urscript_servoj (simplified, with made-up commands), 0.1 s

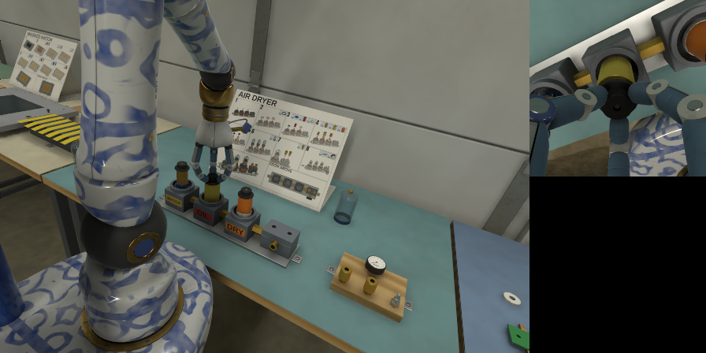R joints 14 2 29 125 -1 54 160, 375 82 140, 0 0 -100, -81 -58 0, 23, tips 0 -18 146, 18 8 147, -17 11 147. Torso joints 508. Base. Camera -152 -301 510, 80 36 -48, 47 -87 13
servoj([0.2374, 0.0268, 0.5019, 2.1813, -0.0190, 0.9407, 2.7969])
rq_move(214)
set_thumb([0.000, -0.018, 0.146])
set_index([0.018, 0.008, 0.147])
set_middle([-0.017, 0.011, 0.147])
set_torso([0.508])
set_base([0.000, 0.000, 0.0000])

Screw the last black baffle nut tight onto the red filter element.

servoj([0.2359, 0.0312, 0.4963, 2.1836, -0.0125, 0.9360, 2.8850])
rq_move(241)
set_thumb([0.000, -0.004, 0.139])
set_index([-0.003, -0.002, 0.134])
set_middle([0.002, -0.001, 0.135])
